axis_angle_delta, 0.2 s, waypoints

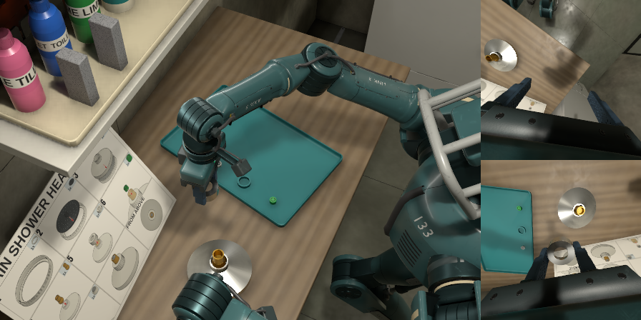R 526 -12 207, 1 0 -100, 25 97 0, 47. L 471 332 261, 0 0 -100, 0 100 0, 110. Base. Camera 382 638 1221, 7 -58 -81, -99 -10 -1

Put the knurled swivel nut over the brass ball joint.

right position: -1.5 4.3 -1.4; rotation: 0.00 0.00 1.00 9.0; gripper: 3.7
left position: 0.0 0.0 0.0
base: 0.0 0.0 0.0
